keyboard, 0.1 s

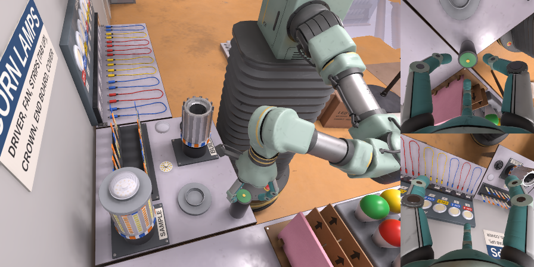R -145 211 835, 0 100 0, 9 0 -100, 142, tips 0 -82 147, 71 41 147, -71 41 147. L 159 546 297, 0 100 0, -10 0 100, 67, tips 0 41 147, 36 -21 146, -36 -21 146. Base. Camera 1449, 5 75 66, 100 -7 0

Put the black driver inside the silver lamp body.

L> f1
